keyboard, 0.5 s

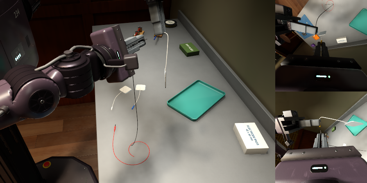R -2 261 517, 57 10 82, 28 91 -31, 4. L 48 237 529, 18 88 -44, 52 30 80, 4. Camera 636, -1 63 78, 100 2 0

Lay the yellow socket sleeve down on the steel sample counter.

R> x4 L> d9 f26 w73 i1 q19 j5 x4
